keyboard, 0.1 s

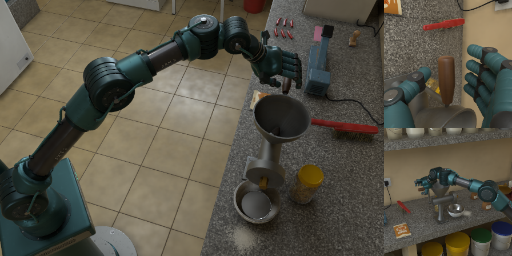R 293 689 703, 72 69 5, 69 -69 -22, 50, tips 0 -35 144, 35 33 147, 12 34 147, -12 34 147, -35 33 147. Camera 1867, 0 80 60, 100 0 0

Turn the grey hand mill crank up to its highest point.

> a12 r9 z16
